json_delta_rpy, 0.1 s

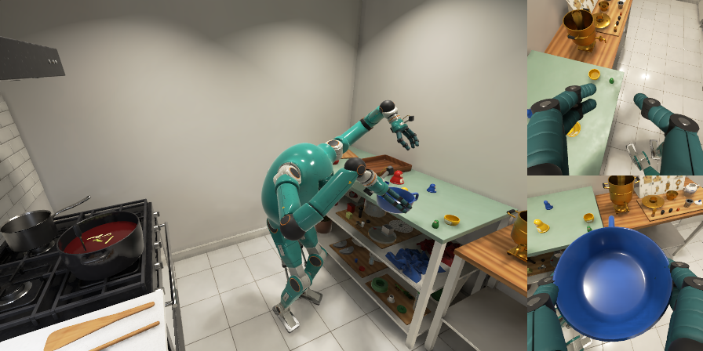R 498 -162 305, 49 59 -64, 76 -65 -1, 122, tips 0 -76 144, 12 65 147, -12 62 148. L 451 282 393, 64 -18 -74, -27 -96 0, 49, tips 0 34 146, 12 -33 147, -12 -33 146. Base. Camera 660 -1114 795, -59 70 -40, 77 63 -4

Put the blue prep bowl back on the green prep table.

{"right": {"grip": 0.85}, "base": {"forward": 1.9, "left": 12.7, "turn_left": 3.6}}
